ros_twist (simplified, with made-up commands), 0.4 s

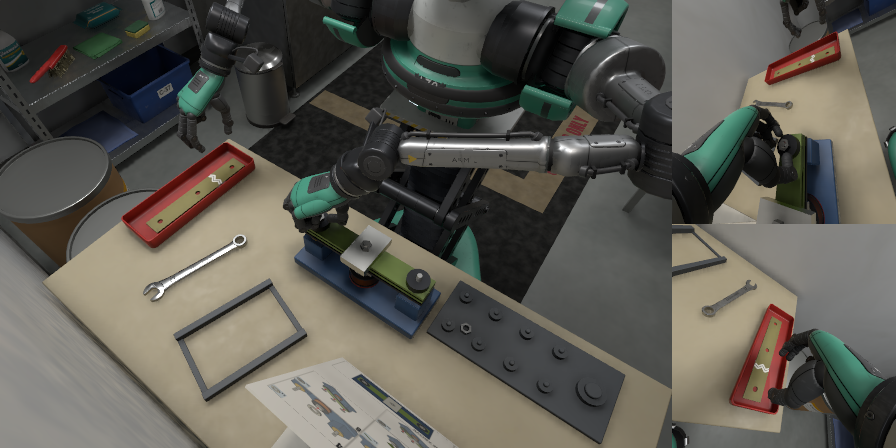R 402 -338 953, -1 1 -100, 98 -20 -1, 54, tips 15 12 125, 24 81 125, 7 81 125, -10 40 66, -22 39 60. L 446 -23 953, -1 1 -100, -46 89 1, 16, tips 17 -25 107, 17 -69 108, 6 -43 74, -10 -40 65, -22 -39 58. Base. Camera 772 282 1542, -46 -38 -80, -60 80 -3

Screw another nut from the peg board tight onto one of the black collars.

right_twist: {linear: {x: 0.000, y: 0.000, z: 0.000}, angular: {x: 0.00, y: 0.00, z: 0.00}}
right_gripper: {position: 0.054}
right_thumb: {thumb_x: 0.000, thumb_y: 0.000, thumb_z: 0.000}
right_index: {index_x: 0.000, index_y: 0.000, index_z: 0.000}
right_middle: {middle_x: 0.000, middle_y: 0.000, middle_z: 0.000}
right_ring: {ring_x: 0.000, ring_y: 0.000, ring_z: 0.000}
right_little: {little_x: 0.000, little_y: 0.000, little_z: 0.000}
left_twist: {linear: {x: -0.003, y: 0.005, z: 0.000}, angular: {x: 0.02, y: -0.01, z: 1.63}}
left_gripper: {position: 0.016}
left_thumb: {thumb_x: 0.000, thumb_y: 0.000, thumb_z: 0.000}
left_index: {index_x: 0.000, index_y: 0.000, index_z: 0.000}
left_middle: {middle_x: 0.000, middle_y: 0.000, middle_z: 0.000}
left_ring: {ring_x: 0.000, ring_y: 0.000, ring_z: 0.000}
left_little: {little_x: 0.002, little_y: 0.000, little_z: 0.004}
cmd_vel: {linear: {x: 0.000, y: 0.000}, angular: {z: 0.000}}
